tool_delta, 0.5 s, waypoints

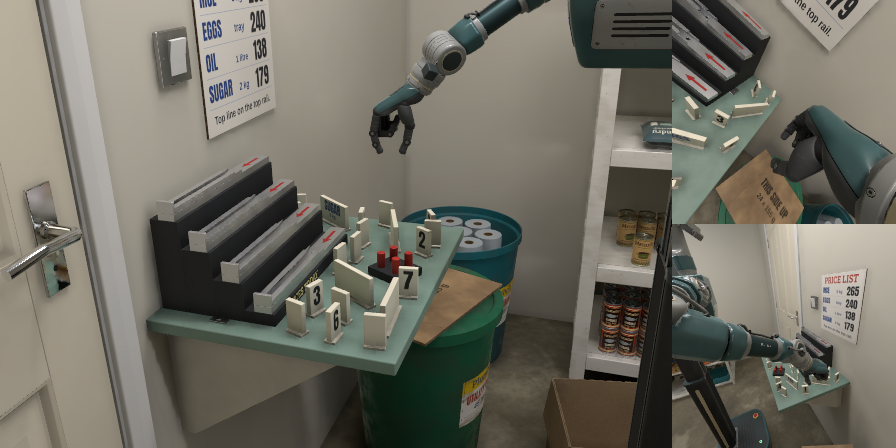R 103 379 1368, -2 100 -5, -98 -1 22, 20, tips 15 23 124, 15 71 125, 6 43 74, -10 40 66, -22 39 60. Base. Camera 1331, -1 37 93, 100 4 0

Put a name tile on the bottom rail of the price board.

R522532516492503576499t500500500i499500500m500500500r500500499l500500500 B500500500
